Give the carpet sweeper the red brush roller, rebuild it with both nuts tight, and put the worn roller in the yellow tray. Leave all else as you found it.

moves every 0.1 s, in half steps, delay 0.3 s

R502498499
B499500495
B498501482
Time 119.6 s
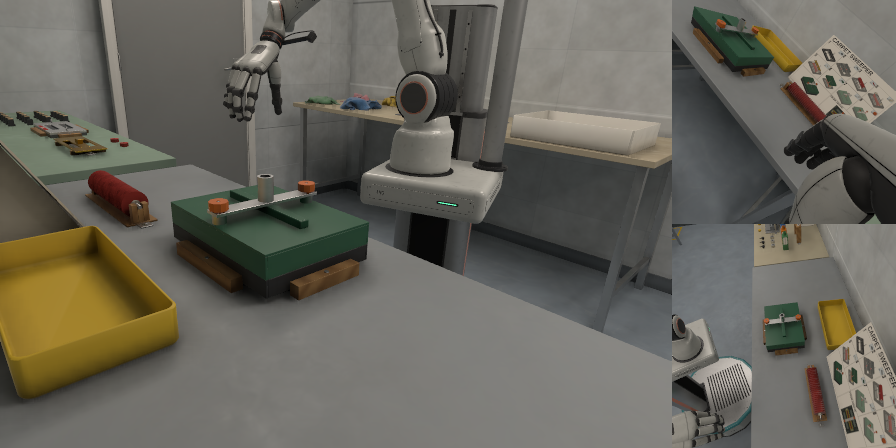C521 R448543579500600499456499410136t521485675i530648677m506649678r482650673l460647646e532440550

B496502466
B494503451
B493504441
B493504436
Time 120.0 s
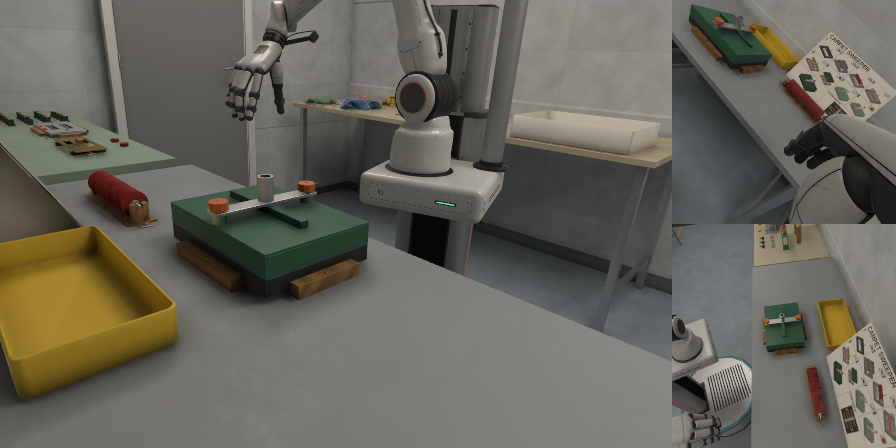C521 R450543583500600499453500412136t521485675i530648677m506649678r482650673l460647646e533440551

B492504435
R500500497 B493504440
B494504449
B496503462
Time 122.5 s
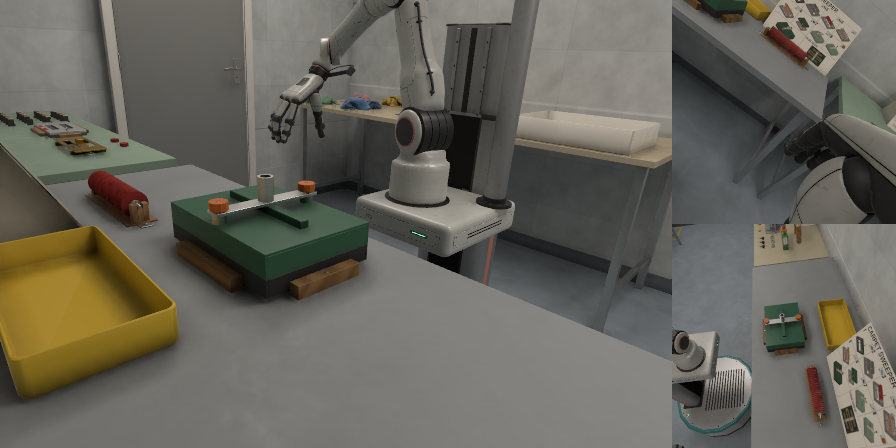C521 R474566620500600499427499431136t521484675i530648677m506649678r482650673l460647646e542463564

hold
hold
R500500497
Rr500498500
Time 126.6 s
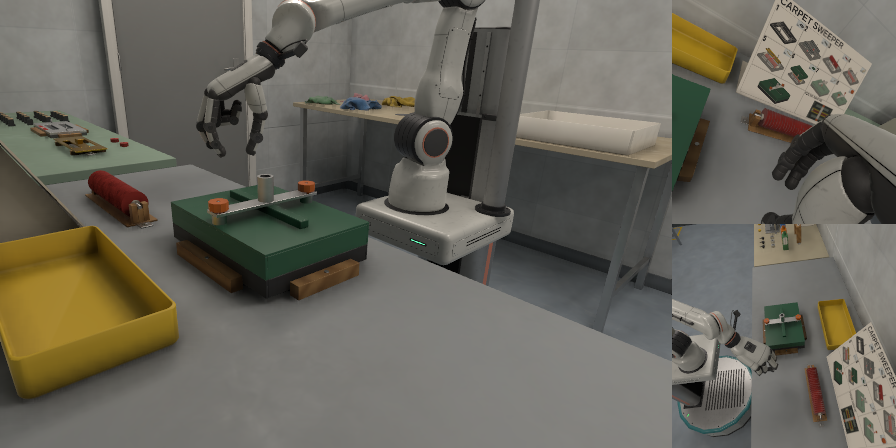C521 R450550487499600501404500471042t522535676i533598678m508598678r486557594l470556585e572463545

R569488420497508497500
R573486425497508497500
R575486425497508497500
R576488429499506496500
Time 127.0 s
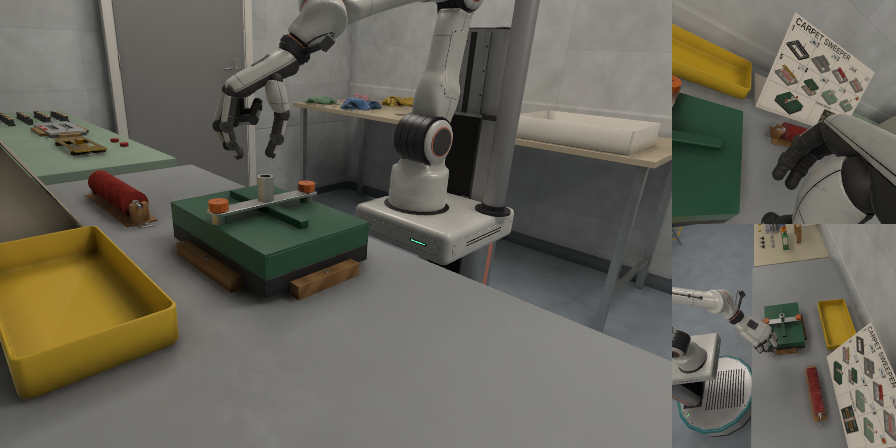C521 R462547471499600501403499476042t522535676i533598678m508598678r486557594l470556585e571463550

R576490435499506496500
R569490443499506496500
R557492453
R532496473501502494500
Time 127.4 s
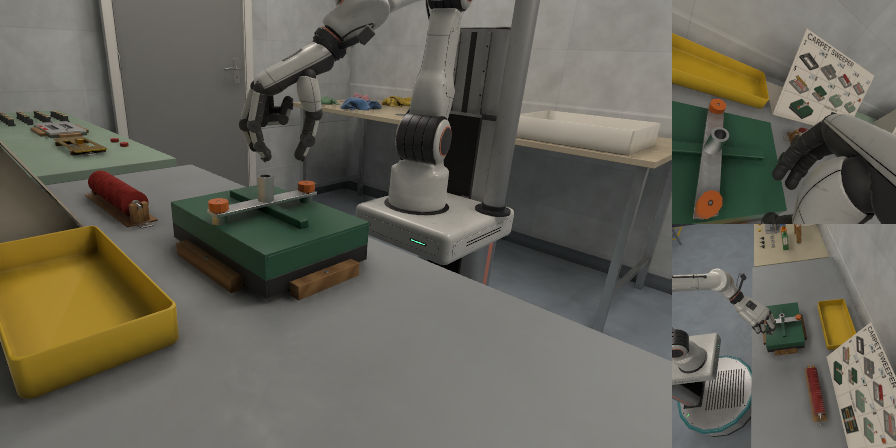C521 R479544454498600500402498483042t522535676i533598678m508598678r486557594l470556585e566463552

hold
hold
hold
hold
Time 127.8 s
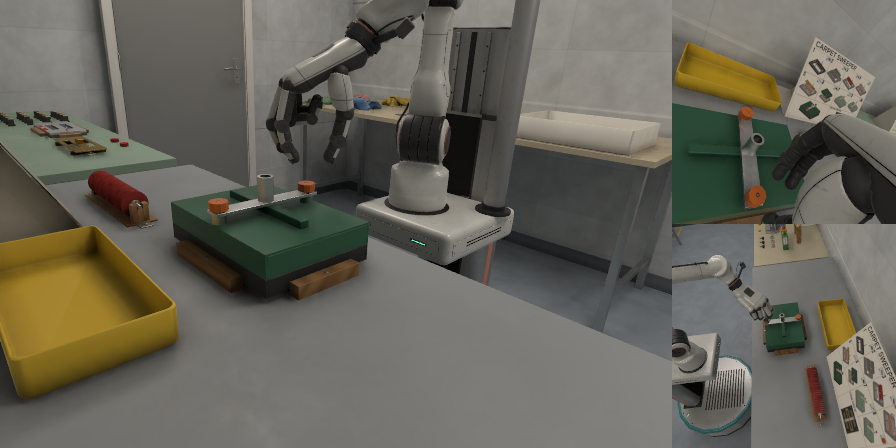C521 R491542444499600500401499486042t522535676i533598678m508598678r486557594l470556585e561462549

hold
hold
hold
R500498503
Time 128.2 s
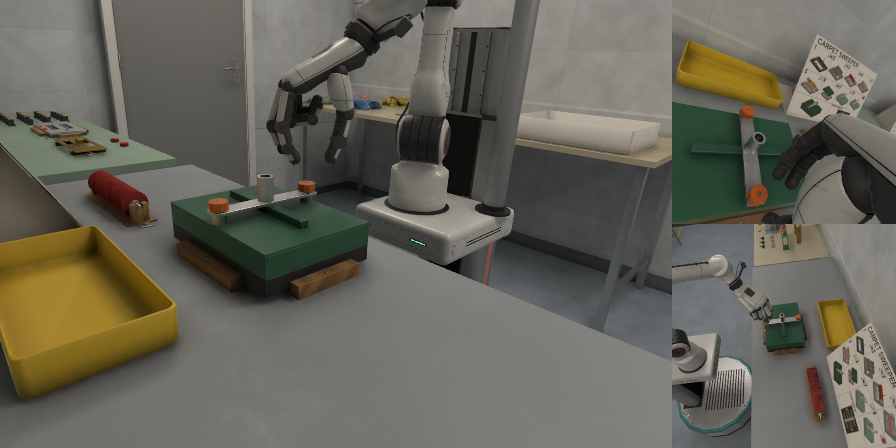C521 R491542444500600500401500486042t522535676i533598678m508598678r486557594l470556585e561462549

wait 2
R498500501
R497500500500514500500
R497502497500542500500
R498502494500560500500
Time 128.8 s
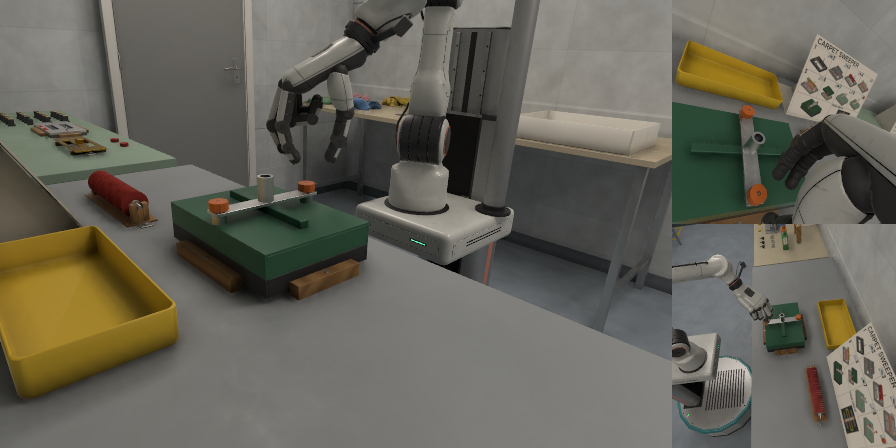C521 R491542445500600500401500486042t522535676i533598678m508598678r486557594l470556585e561462549

R496504493500564500500
R496504493503564500500
R496504493503566500500
R496504493502566499500
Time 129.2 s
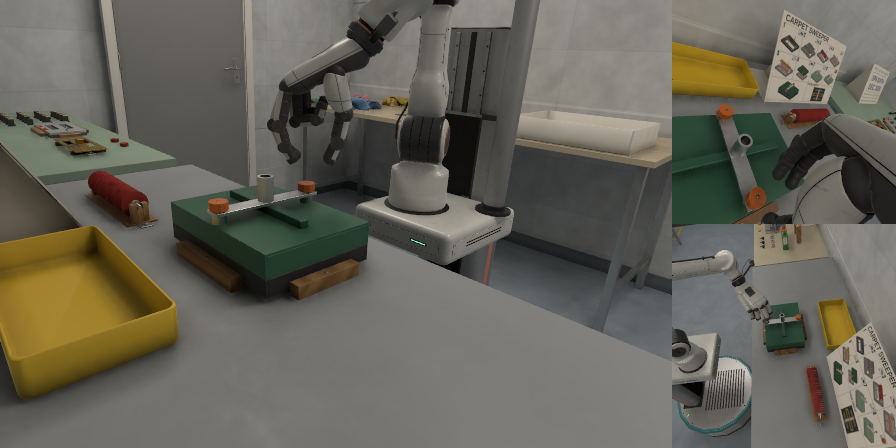C521 R490542444500600499402500519042t522535676i533598678m508598678r486557594l470556585e558461542

R496504493502564499500
R495504494502564499500
R495504494502566499500
R496504495502566499500
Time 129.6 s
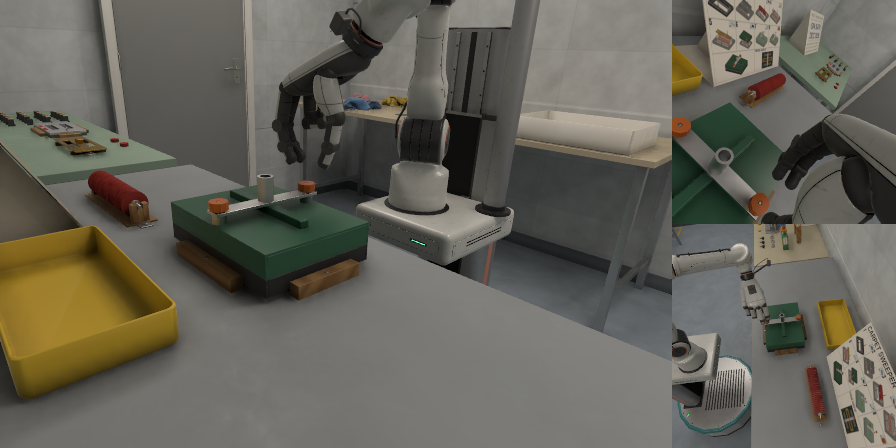C521 R490543442499600500423500564042t522535676i533598678m508598678r486557594l470556585e552462525

R497504497500564497500
R497504500499564498500
R498506501500566500500
R498506501502566499500
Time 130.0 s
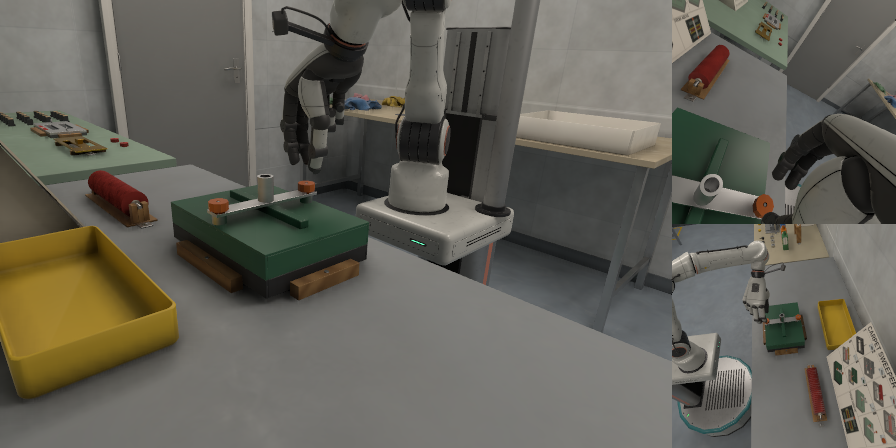C521 R489544441499600500463500593042t522535676i533598678m508598678r486557594l470556585e545467509

R498506501500564497500
R498506501499564498500
R500506503499566498500
R498506504499566498500
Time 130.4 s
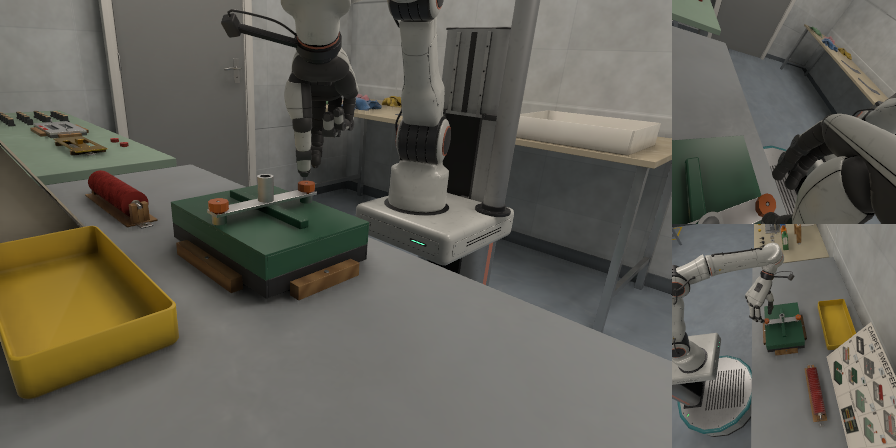C521 R489545440500600501512499599042t522535676i533598678m508598678r486557594l470556585e538472499

R497504503499566498500
R498502501499566498500
R500504503499564498500
R500510503497554500500
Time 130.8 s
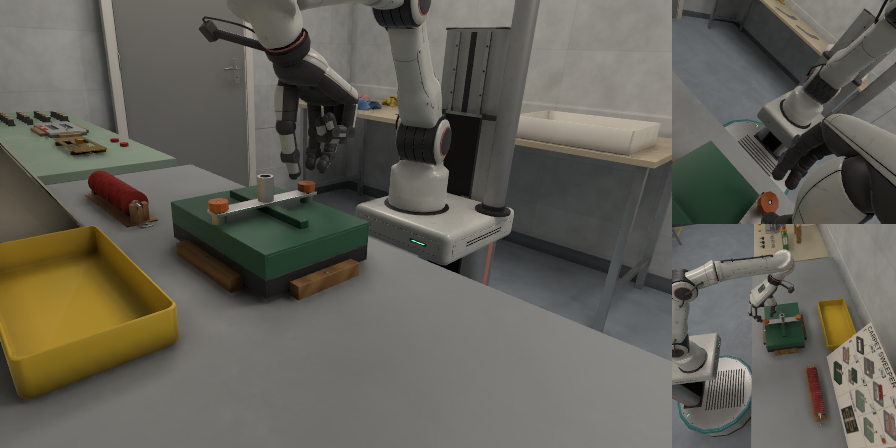C521 R489547440500600501558500581042t522535676i533598678m508598678r486557594l470556585e530475496

R500516503497534500500
R501520502497518500500
R500522503
R500516503
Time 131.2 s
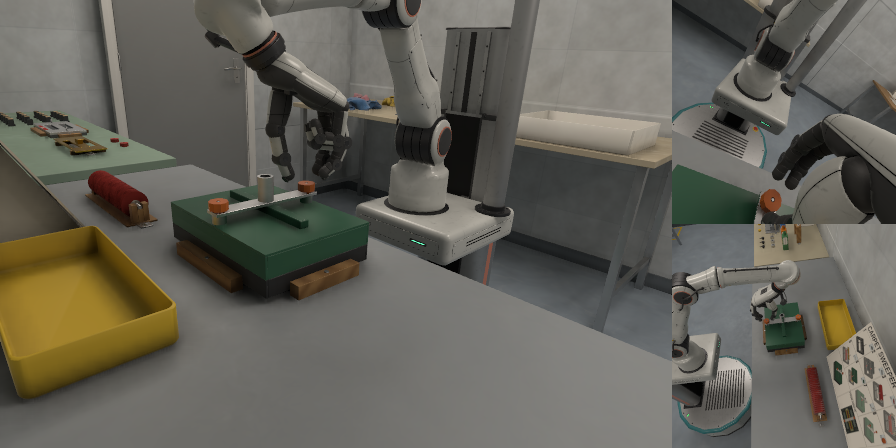C521 R489549440501600501588499548042t522535676i533598678m508598678r486557594l470556585e526476499

R501506502
hold
hold
hold
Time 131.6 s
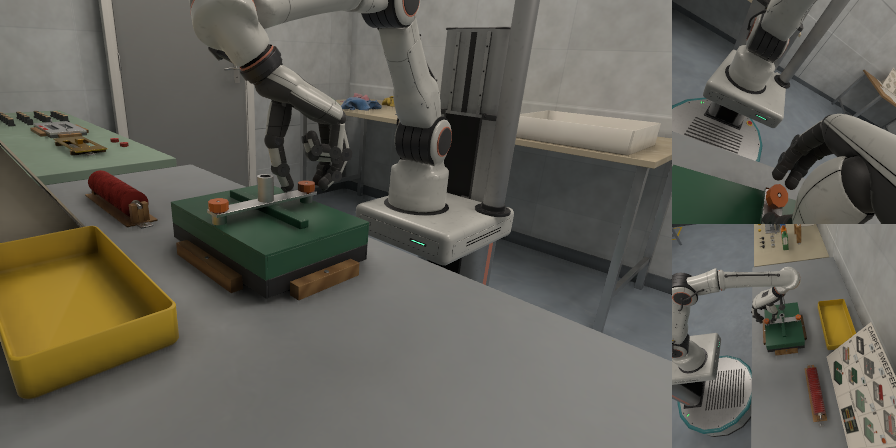C521 R488553440501600501589499545042t522535676i533598678m508598678r486557594l470556585e525476500

hold
R500498503
R501496504
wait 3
R503500500
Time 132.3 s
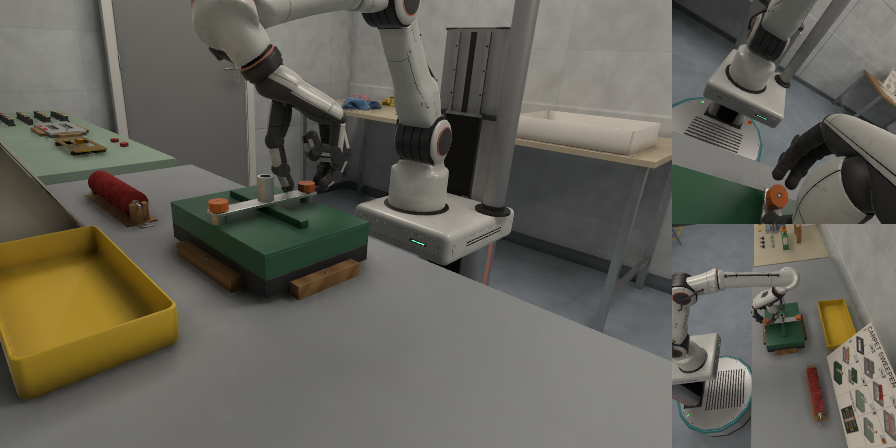C521 R489553440501600500589499546042t522535676i533598678m508598678r486557594l470556585e525476500

R504500502
hold
hold
R501498502
hold
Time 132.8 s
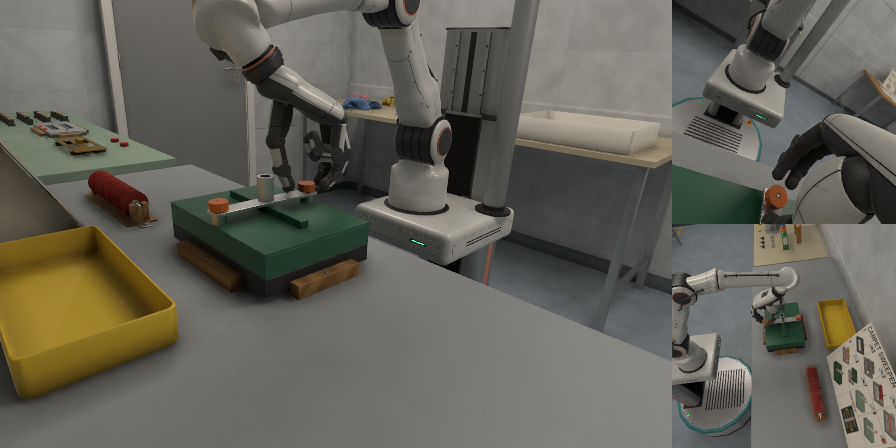C521 R489553440501600500589499546042t522535676i533598678m508598678r486557594l470556585e526476500

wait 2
Rt500504500i500496500m501495500
hold
Rt500504500i500496500m500495500
Rt500504500i500496500m500495500
Ri500496500m500495500
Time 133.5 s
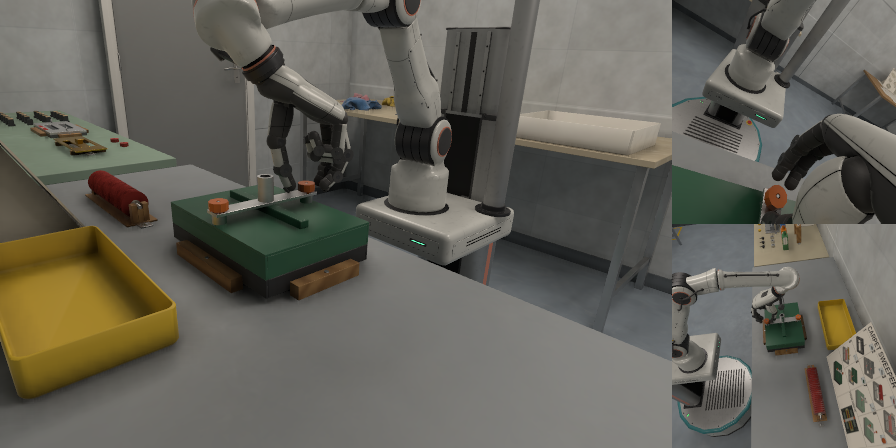C521 R489553440501600500589499546035t522538676i533595678m509594678r486557594l470556585e526475500

Rt499504500i500495500m500495500
Rt499504500i500495500m500495500
Rt500504500i500495500m500495500
Rt500501499i500499499m500499499l500500499
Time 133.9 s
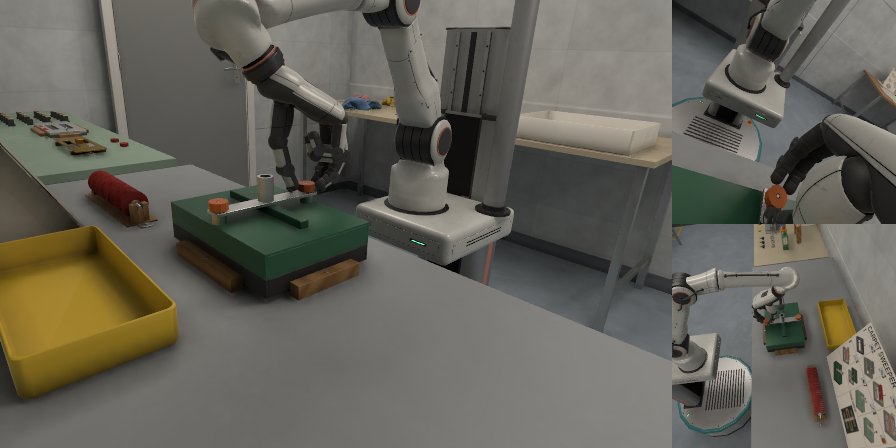C521 R489553440501600500589499546027t522541676i533590678m509588678r486557594l470556585e526475500

Rt501506498i499498499m500497498r500500497l500500498
Rt501511497i499496498m499495497r500500496l501500496
Rt501512497i499495498r500500496l501501496
R500496503500480500500i499494498r500500496l501501496
R503496503500446500500r500500496l501501496
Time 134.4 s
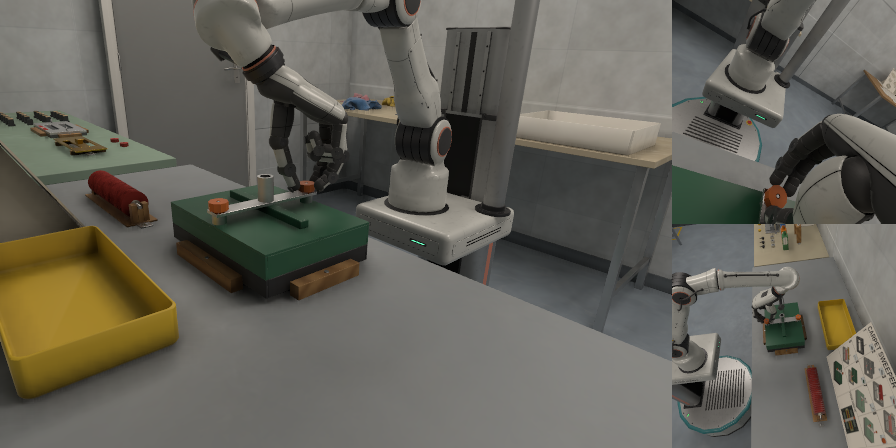C521 R489553440501600500589499546022t522544676i533588678m509586678r486557592l469556584e526475500

R504498502500422500500r500501496
R504498502501406502500r500501496l500501497
R503498503501394502500
R504498505501384502500r499501496l500501497
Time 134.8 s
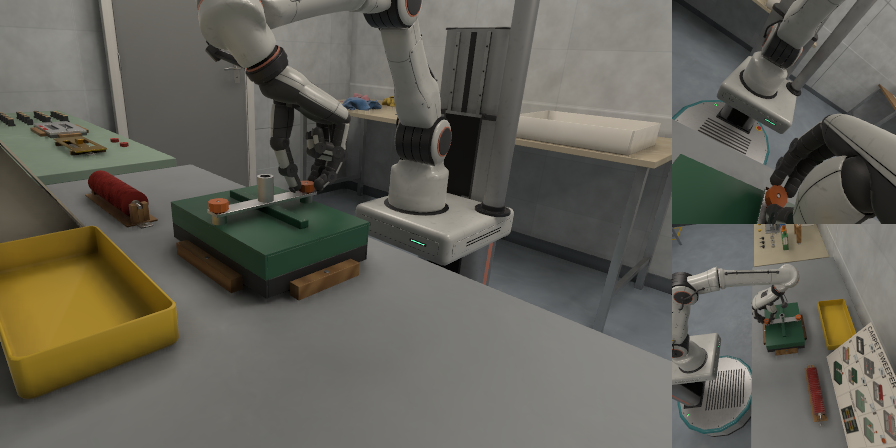C521 R489553440501600500579499562020t521545676i533587677m508585677r486557588l470557579e527476498

R504496505501384502500
R503496503503386503500t500510497r500501497l500501497
R501498504501384502500
R502498506500388503500r500502498
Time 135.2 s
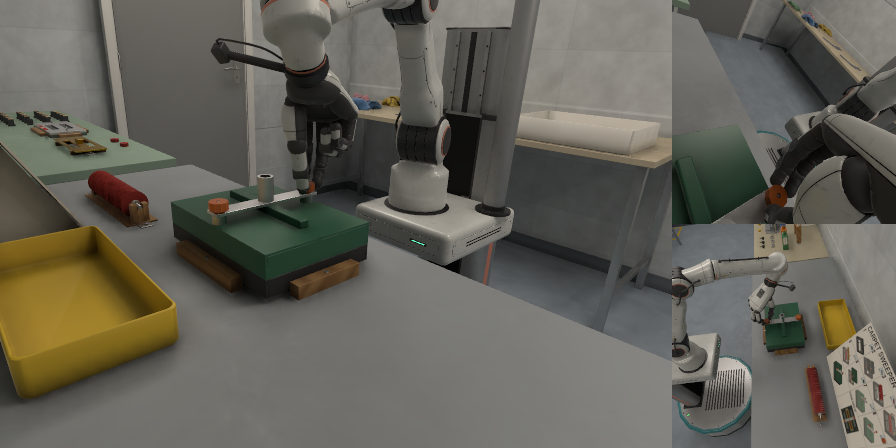C521 R489553440501600499512501599020t522545676i533587677m508585677r486558583l470558575e536473499

R502496506498390501500
R501498504498392501500
R501498504497400503500
R502498506497404503500
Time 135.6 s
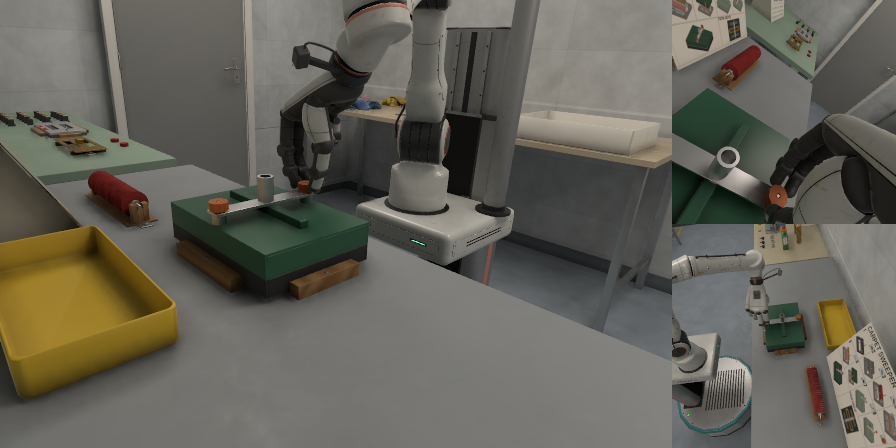C521 R489553441501600500432500573020t522544676i533587677m508584677r486559580l469559572e548464515

R501498504497412500500
R501498504497418500500
R501498504496430501500t498510498i499494499r499501499
R501498504496446501500
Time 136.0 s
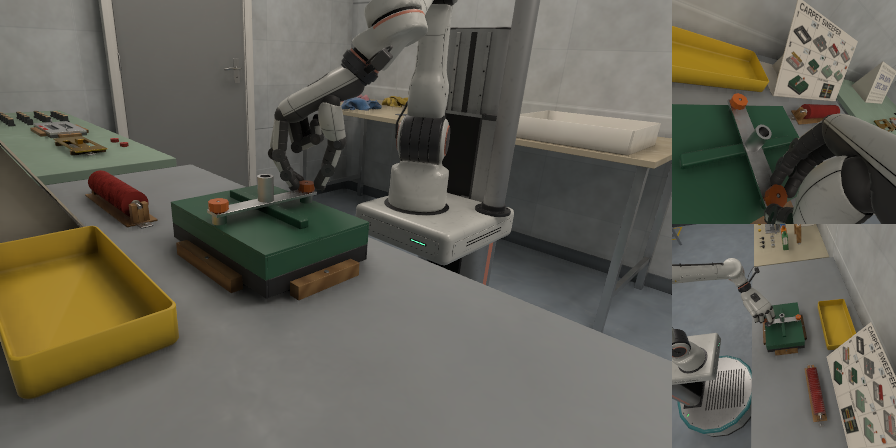C521 R489553441500600501400500503020t522545676i533587677m508585677r486560580l469559572e557461538

R501498504496456498500
R501498504496458498500
R500500503497458500500
R500500503497460500500
